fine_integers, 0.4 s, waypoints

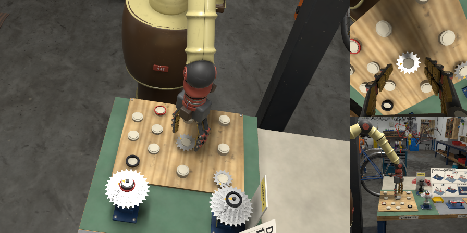R 588 122 55, 0 0 -100, 55 84 1, 81. Base. Camera 1315 48 1023, -64 2 -77, -8 99 10
58832,12183,5453,8937,30101,89,8143,0,0,0

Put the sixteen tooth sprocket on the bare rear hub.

58764,12308,3020,8943,30125,58,5941,27,1,-1
